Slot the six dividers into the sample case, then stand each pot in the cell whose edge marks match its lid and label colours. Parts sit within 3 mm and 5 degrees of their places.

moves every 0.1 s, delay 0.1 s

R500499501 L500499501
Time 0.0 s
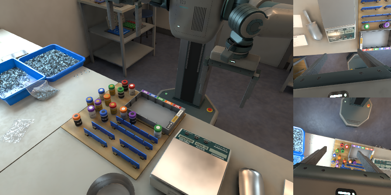C541 R473595468500600500585500448128e419543532 L560617381500600500415500552128e641562403

B503504506
B510516520
B517529536
B522538546
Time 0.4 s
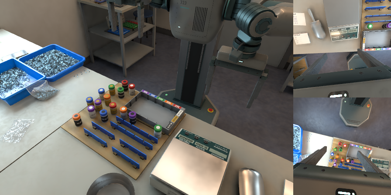C541 R477595461501600499587499451128e421543525 L568616377501600499413501549128e646562402

B523539547
B519532539
B511518524
hold
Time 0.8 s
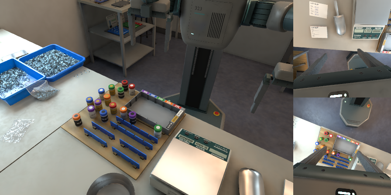C541 R501595431499600501593501463128e435543490 L601618360499600501407499537128e675562397

hold
hold
hold
hold
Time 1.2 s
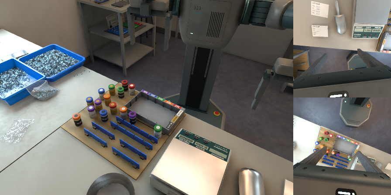C541 R499595433500600500593500463128e436543487 L600616362500600500407500537128e677561397

hold
hold
hold
hold
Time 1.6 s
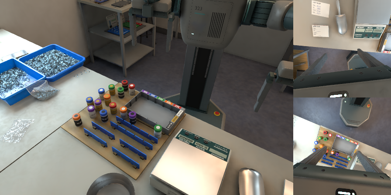C541 R500595432500600500593500463128e437543486 L601617361500600500407500537128e678562397

hold
hold
hold
R497509493500506500460
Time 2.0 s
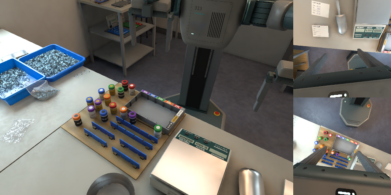C541 R500595432500600500593500463128e437543486 L601617361500600500407500537128e677562397

R494520484500514500460
R490535473500526500460
R487544465499537500460
R485548462499545500460e504518483
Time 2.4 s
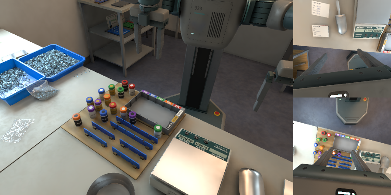C541 R498603426500600501584500446063e437546484 L601617361500600500407500537128e677562397

R485548461499550500474e506516482
R486545463499552500500
R487545464499553501500
R487544464499553501500
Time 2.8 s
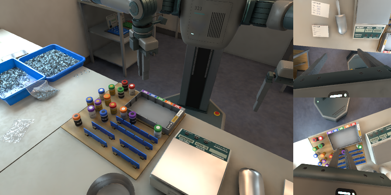C541 R493619412500600501540501408022e438551478 L601617361500600500407500537128e677562397

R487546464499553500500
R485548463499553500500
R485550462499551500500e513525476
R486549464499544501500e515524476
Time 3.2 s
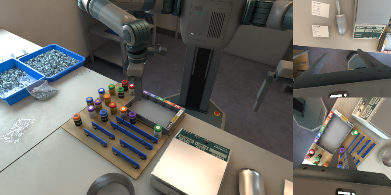C541 R488635399500600501478501402022e441559471 L601617361500600500407500537128e677562397

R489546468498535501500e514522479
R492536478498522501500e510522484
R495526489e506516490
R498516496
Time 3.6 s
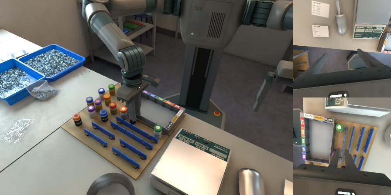C541 R484650389500600501443501418022e446566464 L601617361500600500407500537128e677562397

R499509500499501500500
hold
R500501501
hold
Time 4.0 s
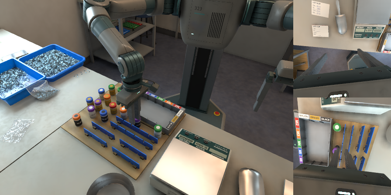C541 R484654389500600500441500419022e446569463 L601617361500600500407500537128e677562397

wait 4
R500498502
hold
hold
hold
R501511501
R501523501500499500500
